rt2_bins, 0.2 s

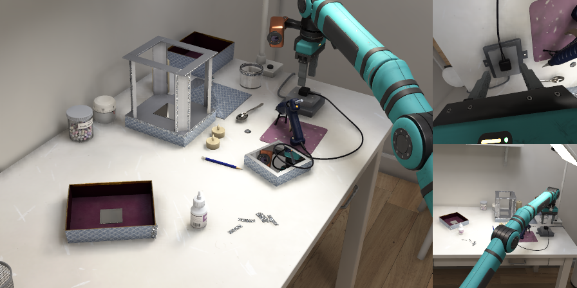R 846 -671 858, 0 0 -100, 0 100 0, 65. Camera 263 940 1714, 40 -74 -54, -87 -50 4

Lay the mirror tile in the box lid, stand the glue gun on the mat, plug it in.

0 117 128 151 128 128 128 105
